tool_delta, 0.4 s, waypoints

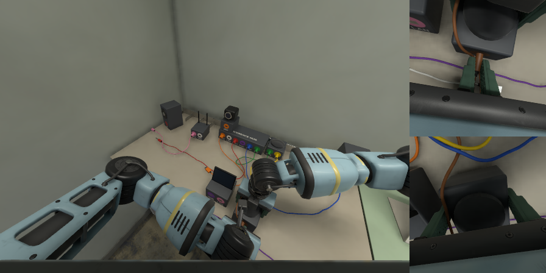R 172 540 227, 0 100 0, 83 0 -55, 86. L 125 545 158, 32 84 44, 83 -2 -56, 10. Base. Head 0 40. Camera 592, 0 64 76, 100 0 0

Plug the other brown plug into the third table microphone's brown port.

R501501504500500500490 L500500499500501500490 B500500500
